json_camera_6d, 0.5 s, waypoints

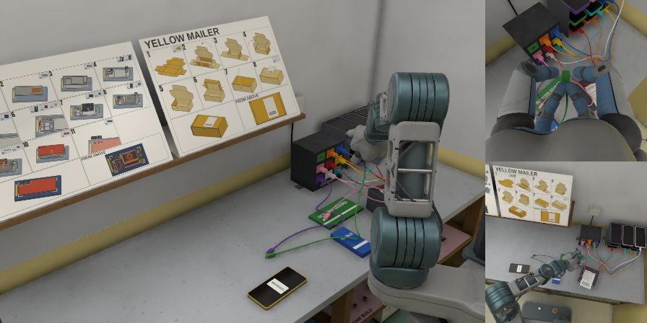R 355 -23 1401, 5 29 95, 69 69 -25, 22, tips 0 -31 157, 30 0 158, 0 11 156, -10 0 156. Base. Camera 854, -1 -88 -47
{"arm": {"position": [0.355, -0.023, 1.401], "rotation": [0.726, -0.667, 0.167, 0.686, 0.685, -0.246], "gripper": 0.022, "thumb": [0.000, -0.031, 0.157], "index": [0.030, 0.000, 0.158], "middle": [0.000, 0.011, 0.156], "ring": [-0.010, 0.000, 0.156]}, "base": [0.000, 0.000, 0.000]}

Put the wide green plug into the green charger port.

{"arm": {"position": [0.354, -0.023, 1.400], "rotation": [0.726, -0.668, 0.166, 0.686, 0.685, -0.245], "gripper": 0.007, "thumb": [0.000, -0.031, 0.158], "index": [0.031, 0.000, 0.158], "middle": [0.000, -0.005, 0.147], "ring": [0.005, 0.000, 0.147]}, "base": [-0.020, 0.000, 0.000]}
